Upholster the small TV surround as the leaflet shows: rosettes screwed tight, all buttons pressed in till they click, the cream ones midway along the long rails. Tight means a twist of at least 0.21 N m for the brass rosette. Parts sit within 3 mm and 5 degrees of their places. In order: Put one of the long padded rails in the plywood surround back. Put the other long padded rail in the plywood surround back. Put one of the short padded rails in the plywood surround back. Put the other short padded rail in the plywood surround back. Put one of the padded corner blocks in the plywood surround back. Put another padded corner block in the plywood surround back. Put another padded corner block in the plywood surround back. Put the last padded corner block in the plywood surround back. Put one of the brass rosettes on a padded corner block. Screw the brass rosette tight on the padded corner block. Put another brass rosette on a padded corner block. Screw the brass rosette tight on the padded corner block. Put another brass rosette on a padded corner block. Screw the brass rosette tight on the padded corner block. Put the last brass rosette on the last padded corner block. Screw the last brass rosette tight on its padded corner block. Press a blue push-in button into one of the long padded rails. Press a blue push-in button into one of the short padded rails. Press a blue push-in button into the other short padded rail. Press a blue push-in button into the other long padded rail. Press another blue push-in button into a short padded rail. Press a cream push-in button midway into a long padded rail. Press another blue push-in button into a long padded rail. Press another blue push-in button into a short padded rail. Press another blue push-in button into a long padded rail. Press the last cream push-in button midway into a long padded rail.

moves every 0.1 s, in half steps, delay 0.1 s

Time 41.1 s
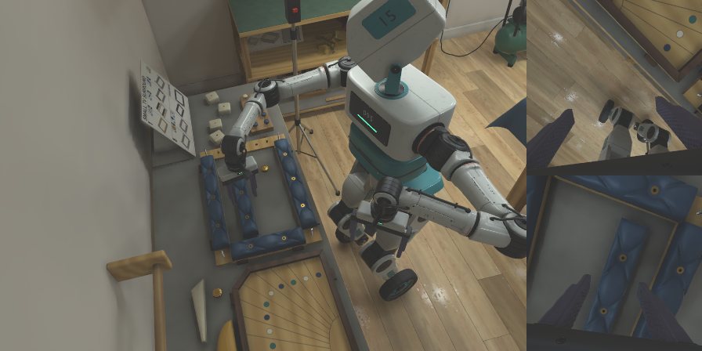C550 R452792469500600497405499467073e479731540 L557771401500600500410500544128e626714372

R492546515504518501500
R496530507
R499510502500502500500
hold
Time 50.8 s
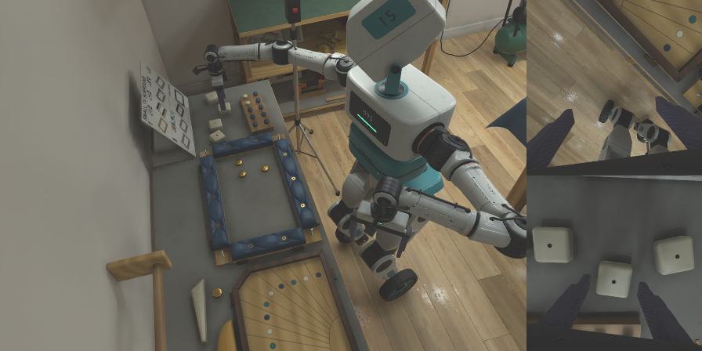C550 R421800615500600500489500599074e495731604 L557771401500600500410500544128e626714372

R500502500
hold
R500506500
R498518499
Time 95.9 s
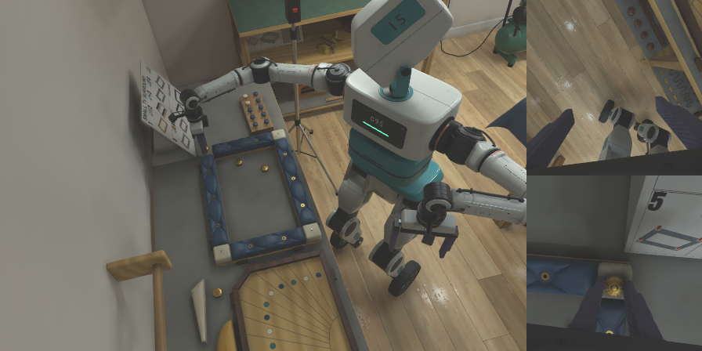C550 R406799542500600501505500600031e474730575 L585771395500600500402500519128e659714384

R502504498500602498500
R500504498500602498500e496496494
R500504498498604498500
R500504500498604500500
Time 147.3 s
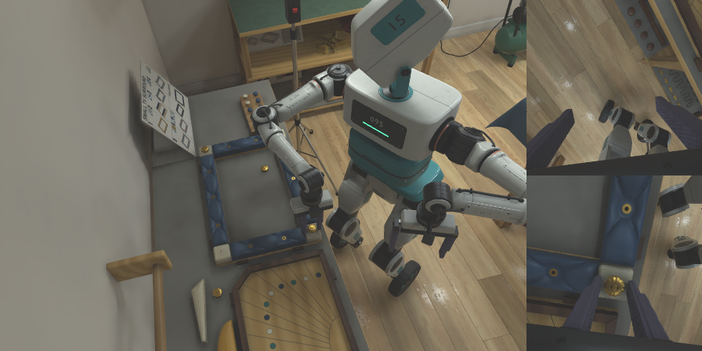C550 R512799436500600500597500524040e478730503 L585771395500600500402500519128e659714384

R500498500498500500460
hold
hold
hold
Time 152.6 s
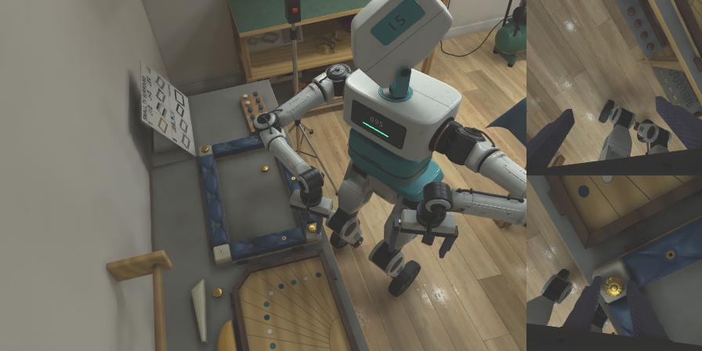C550 R512799436500600500402500520040e479737503 L585771395500600500402500519128e659714384

R500500500500392500500
R500500500498392500500
R500500500498390500500
R500500500500392500500
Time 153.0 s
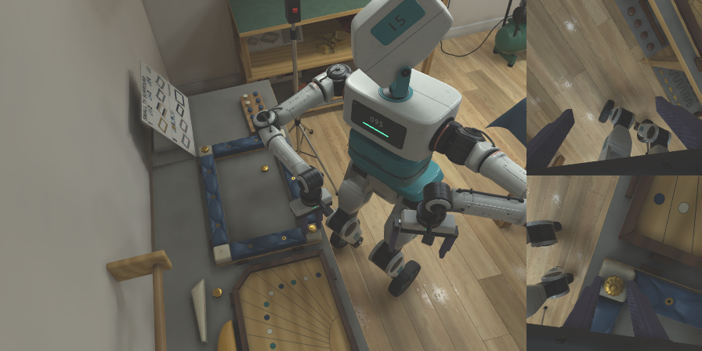C550 R512799436500600500419500441040e478735504 L585771395500600500402500519128e659714384

R500500500500392500500
R500500500500392500500
R500500500500392500500
R500500500500392500500
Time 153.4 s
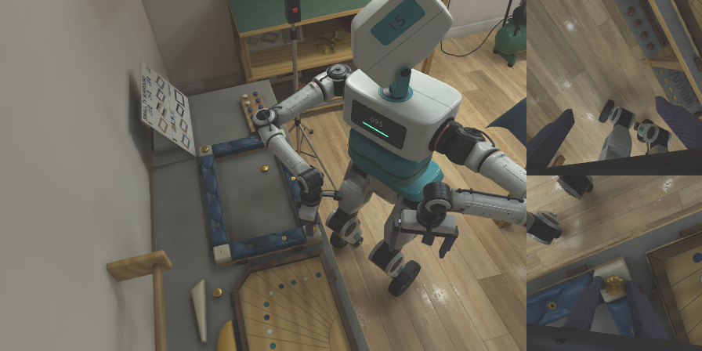C550 R512799436500600500489500401040e478733503 L585771395500600500402500519128e659714384

R500500500500392500500
R500500500500392500500
R500500500500392500500
R500500500500392500500
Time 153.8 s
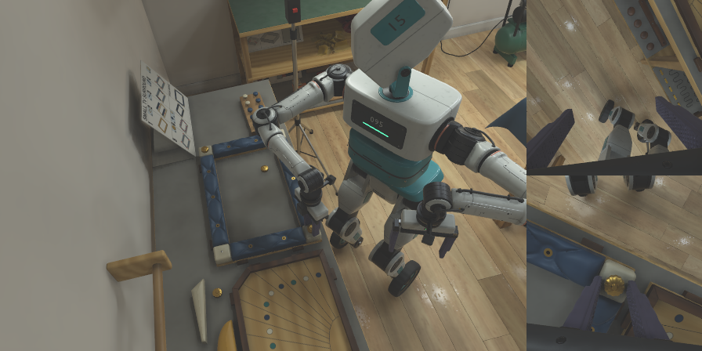C550 R512800436500600500565500424040e478732503 L585771395500600500402500519128e659714384

R500500500500392500500
R500500500498392500500
R500500500498392500500
R500500500500398502500
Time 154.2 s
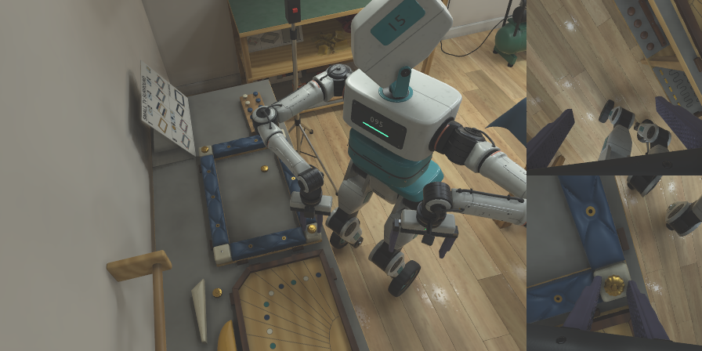C550 R512800436500600500600500497040e478731504 L585771395500600500402500519128e659714384

R500500500500436502500
hold
R500500500500498500500
R500500500500500500460
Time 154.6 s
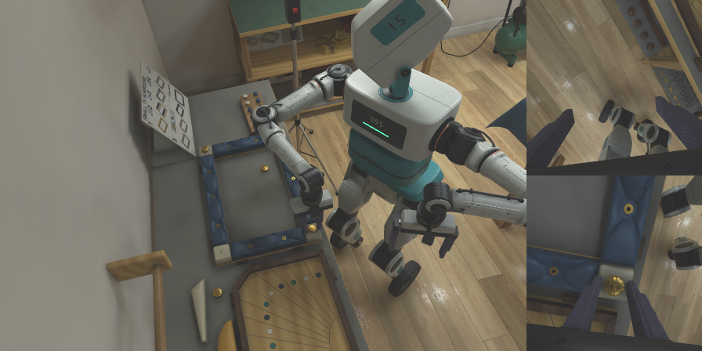C550 R512800436500600500597500525040e478730503 L585771395500600500402500519128e659714384

hold
hold
hold
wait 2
R500500500500508500500
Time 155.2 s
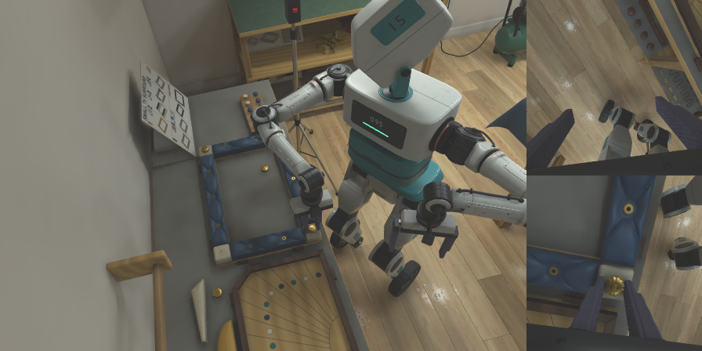C550 R512800436500600500597500525030e478730503 L585771395500600500402500519128e659714384

R500500500500546500500
R500500500500588500500
R500500500500604500500
R500500500500608500500
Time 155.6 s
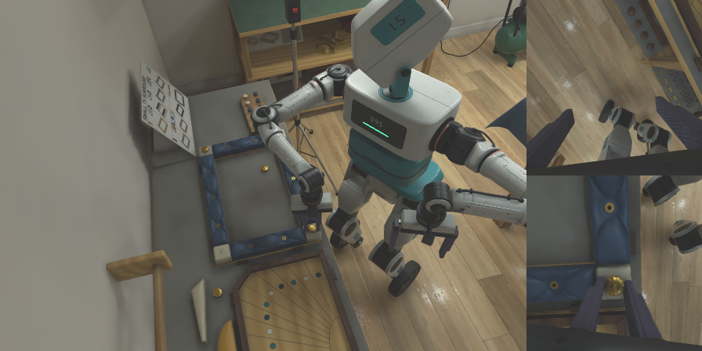C550 R512800436499600500598501481030e478731503 L585771395500600500402500519128e659714384

R500500500500608500500
R500500500500608498500
R500500500500608498500
R500500500500608500500
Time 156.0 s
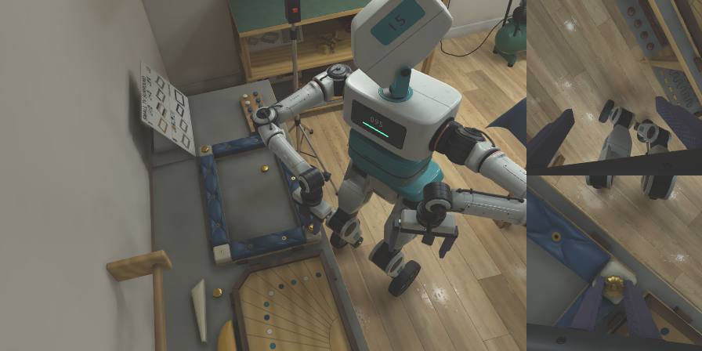C550 R512800436500600500553500415030e478732503 L585771395500600500402500519128e659714384

R500500500500608500500
R500500500500608500500
R500500500500608500500
R500500500500608500500
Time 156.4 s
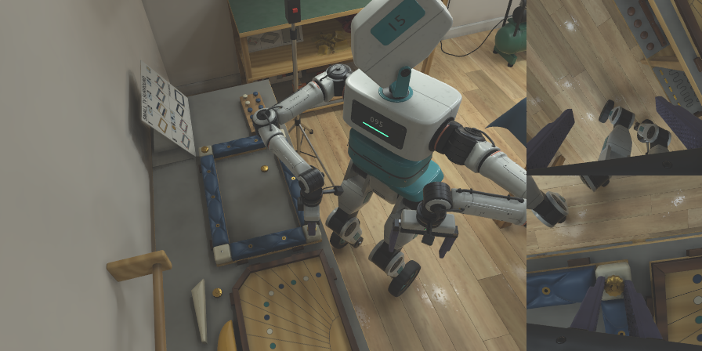C550 R512800436500600500473500404030e478734503 L585771395500600500402500519128e659714384

R500500500500608500500
R500500500500610500500
R500500500500610500500
R500500500500608498500
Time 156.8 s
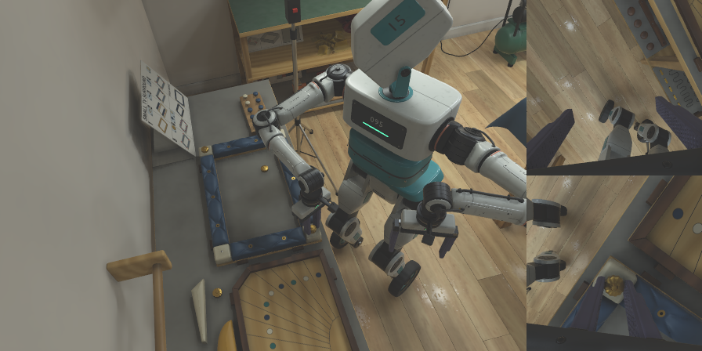C550 R512800436500600500411500455030e479736503 L585771395500600500402500519128e659714384

R500500500500608498500
R500500500500608500500e502520504
R500500500500608500500
R500500500500608500500
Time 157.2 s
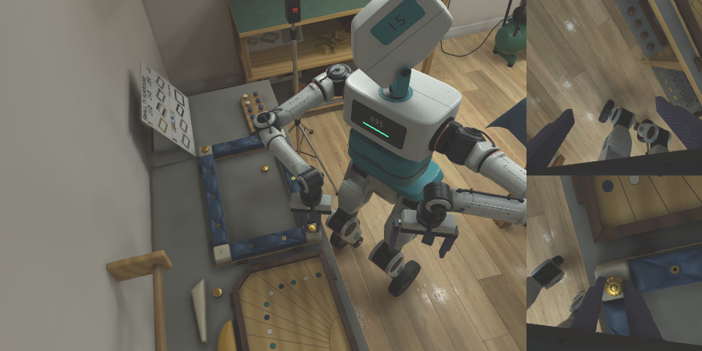C550 R512800436500600500406500535030e479739504 L585771395500600500402500519128e659714384

R500500500500608500500
R500500500500608500500
R500500500500608498500
R500500500500608498500
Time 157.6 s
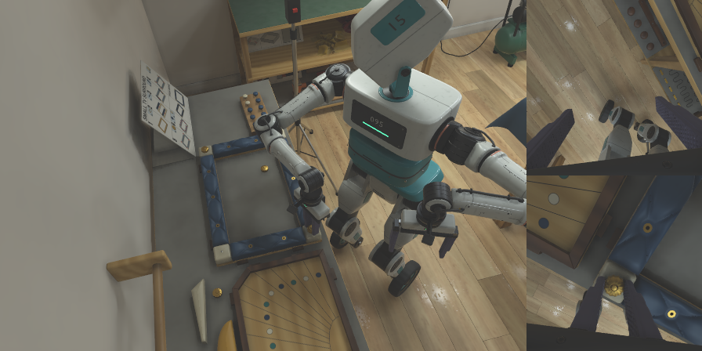C550 R512800436500600500462500592030e480742504 L585771395500600500402500519128e659714384

R500500500500608500500
R500500500500608500500
R498500500500608500500
R498500500500600500510
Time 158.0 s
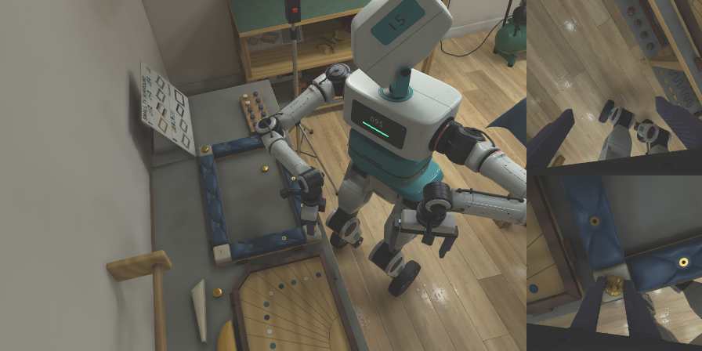C550 R512800436500600500542500591030e481745504 L585771395500600500402500519128e659714384

R498500500500562500500
R498500500500522500500
hold
hold
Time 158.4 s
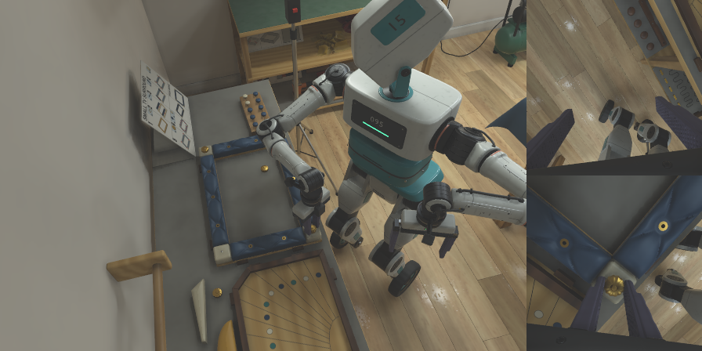C550 R512800436500600500573501568040e481746504 L585771395500600500402500519128e659714384

hold
hold
hold
R502500500500454500500
R502500500500410500500
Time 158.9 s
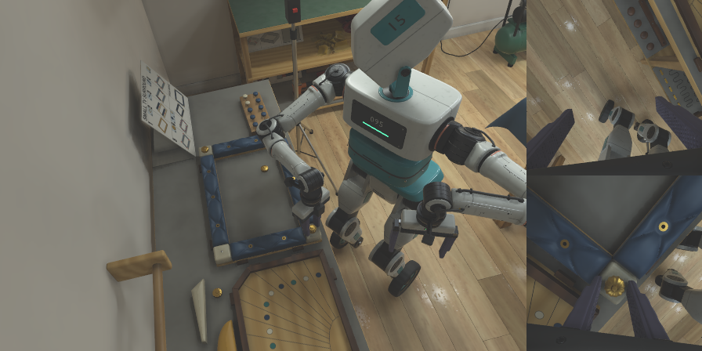C550 R512800436500600500562500578040e481745504 L585771395500600500402500519128e659714384

R500500500500394500500
R500500500500392500500
R500500500500392500500
R500500500500392500500
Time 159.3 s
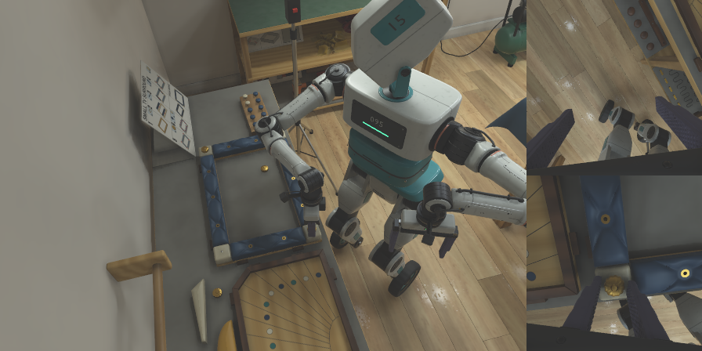C550 R512800436500600500486500599040e480742504 L585771395500600500402500519128e659714384

R500500500500392500500
R500500500500392500500
R500500500498392500500
R500500500498392500500
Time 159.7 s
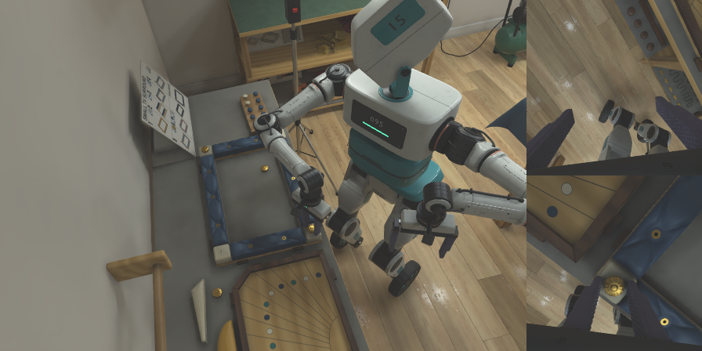C550 R512800436500600500418500557040e479739504 L585771395500600500402500519128e659714384

R500500500500392500500
R500498500500394500500
R502500500500394500500
R500500500500392500500
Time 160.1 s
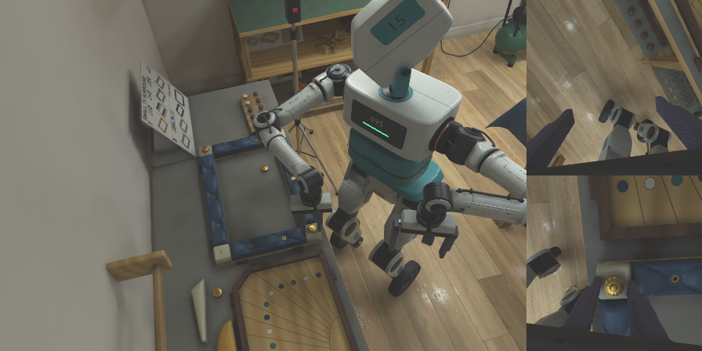C550 R512800436500600500402500479040e479737503 L585771395500600500402500519128e659714384

R500500500500392500500
R500500500500392500500
R500500500500392500500
R500500500500392500500
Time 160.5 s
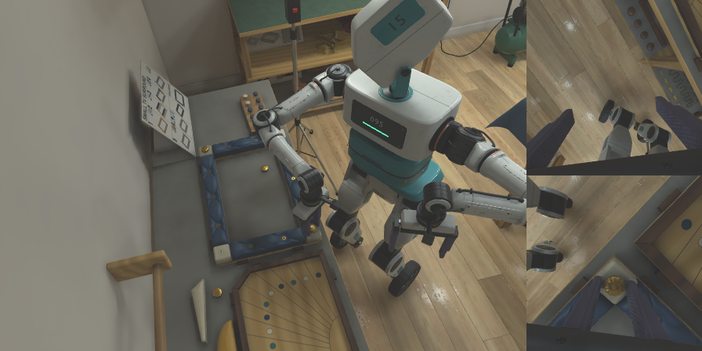C550 R512800436500600500449500414040e478734503 L585771395500600500402500519128e659714384

R500500500500392500500
R500500500500392500500
R500500500500392500500
R500500500500392500500
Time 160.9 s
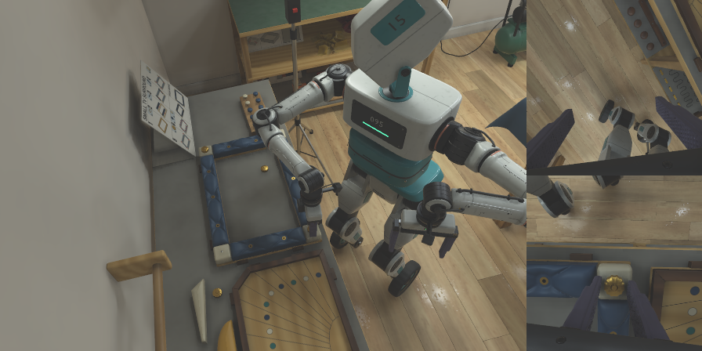C550 R512800436500600500519500402040e478733503 L585771395500600500402500519128e659714384

R500500500500394500500
R500500500500394500500
R500500500500392500500
R500500500500400500500
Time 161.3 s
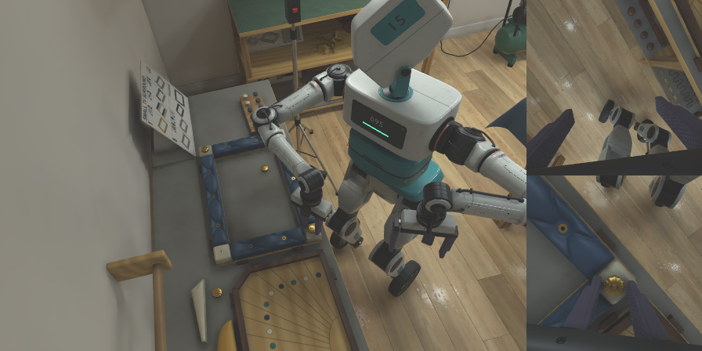C550 R512800436500600500590500456040e478731503 L585771395500600500402500519128e659714384

R500500500500438500500
R500500500500478500500
hold
R500500500500500500460
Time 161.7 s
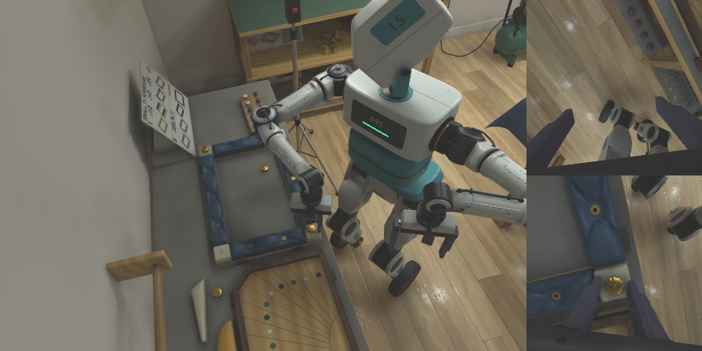C550 R512800436500600500599500483040e478731503 L585771395500600500402500519128e659714384

hold
hold
hold
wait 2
R500500500500508500500
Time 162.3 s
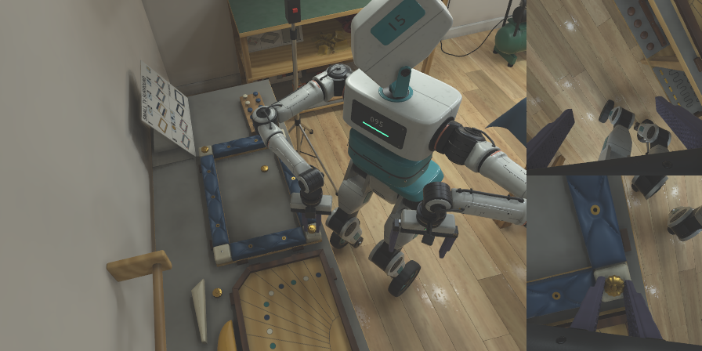C550 R512800436500600500599500483030e478731503 L585771395500600500402500519128e659714384

R500500500500546500500
R500500500500586500500
R500500500500604500500
R500500500500608500500
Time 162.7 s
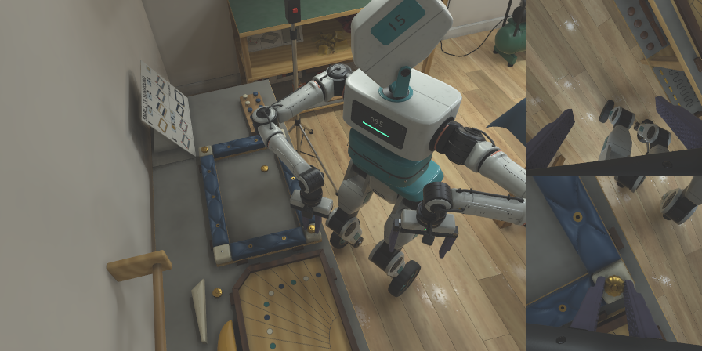C550 R512800436500600500582500442030e478732503 L585771395500600500402500519128e659714384

R500500500500608500500
R500500500500608500500
R500500500500608500500
R500500500500606500500
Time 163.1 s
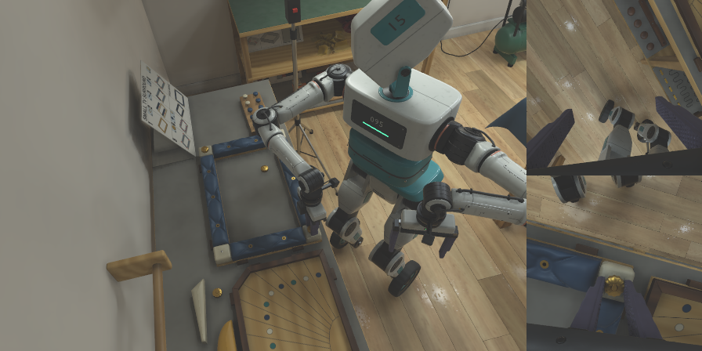C550 R512800436500600500513500401030e478733503 L585771395500600500402500519128e659714384

R500500500500606500500
R500500500500608498500
R500500500500608498500
R500500500500608500500
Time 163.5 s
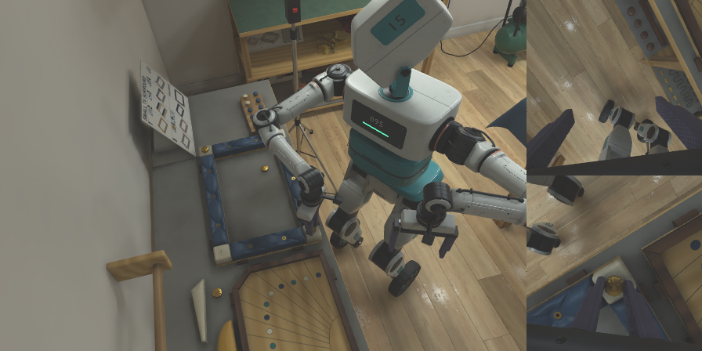C550 R512800436500600500437500423030e478735504 L585771395500600500402500519128e659714384

R500500500502608500500
R500500500502608500500
R500500500500608498500
R500500500500608498500
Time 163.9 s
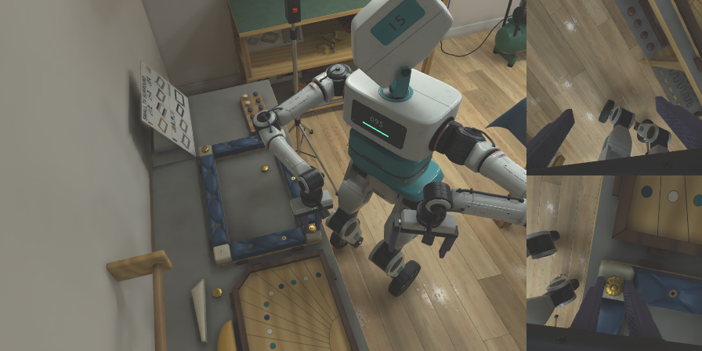C550 R512800436500600500400500494030e479737503 L585771395500600500402500519128e659714384

R500500500500606498500
R500500500500606500500
R500500500500608500500e504518500
R500500500500608500500
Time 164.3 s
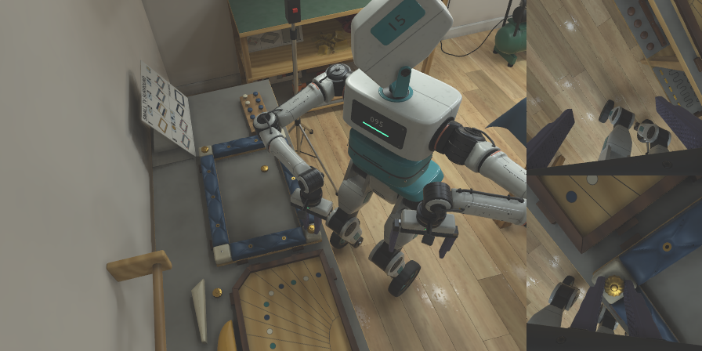C550 R512800436500600500427500569030e479740504 L585771395500600500402500519128e659714384

R500500500500608500500
R500500500500608500500
R500500500500608500500
R500500500500608500500
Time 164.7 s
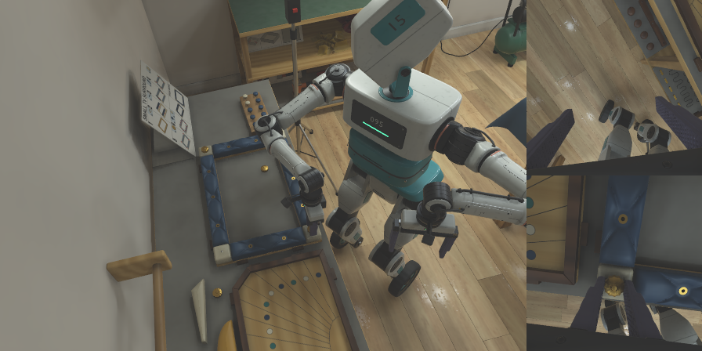C550 R512800436500600500500500600030e480743504 L585771395500600500402500519128e659714384

R500500500500610500500
R498500500500604500500
R500500500498566500500
hold
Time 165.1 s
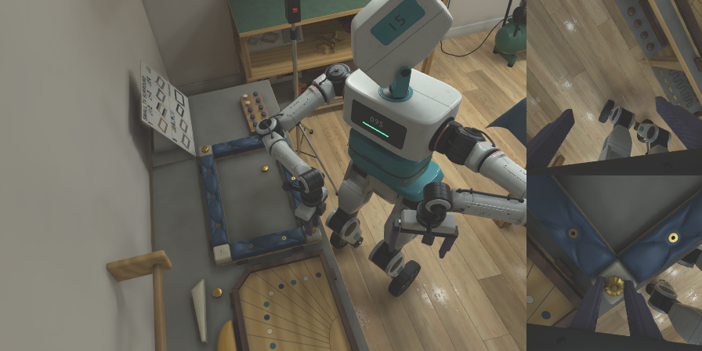C550 R512800436500600500568500573031e481745503 L585771395500600500402500519128e659714384

hold
hold
R500500500500502500514
hold
hold
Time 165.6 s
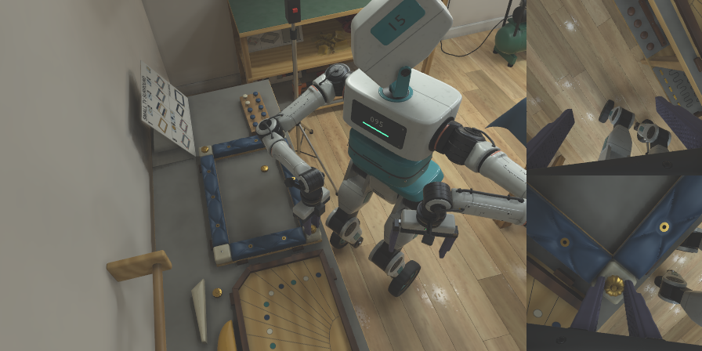C550 R512800436499600500571501570034e481745504 L585771395500600500402500519128e659714384

hold
hold
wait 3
R500470500
R496442506
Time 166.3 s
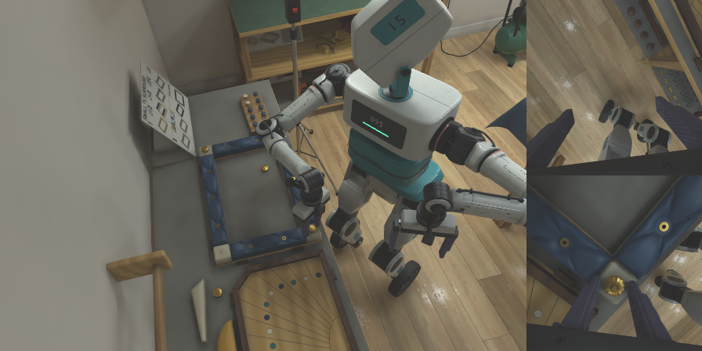C550 R512800436499600500572501570044e481745504 L585771395500600500402500519128e659714384

R484438536500496500500e470448528
R468450572e450438568
R458456594500494498500e448440592
R457460600502494498500e457446600
